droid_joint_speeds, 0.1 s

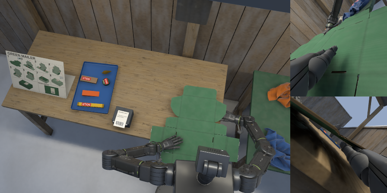R joints 46 39 -70 49 -23 55 63, 596 -191 787, 21 52 -83, 25 79 56, 24, tips 47 87 62, 23 120 82, 3 128 86, -15 122 82, -33 103 72. L joints 31 65 -85 118 5 -7 40, 369 129 781, 12 -29 -95, -50 81 -31, 25, tips 47 -87 63, 22 -120 82, 3 -129 85, -15 -121 83, -34 -104 71. Torso joints 755. Base. Camera -121 225 2594, 43 6 -90, 8 -100 -2

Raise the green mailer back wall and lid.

[0.02, -0.05, 0.00, -0.09, 0.00, 0.04, -0.01, 0.70, 0.000, 0.000, 0.000, 0.000, 0.000, 0.000, 0.000, 0.000, 0.000, 0.000, 0.000, 0.000, 0.000, 0.000, 0.000, -0.18, -0.21, 0.08, -0.35, 0.05, 0.15, -0.15, 0.69, 0.000, 0.000, 0.000, 0.000, 0.000, 0.000, 0.000, 0.000, 0.000, 0.000, 0.000, 0.000, 0.001, 0.011, 0.007, 0.000, 0.000, 0.000, 0.00]
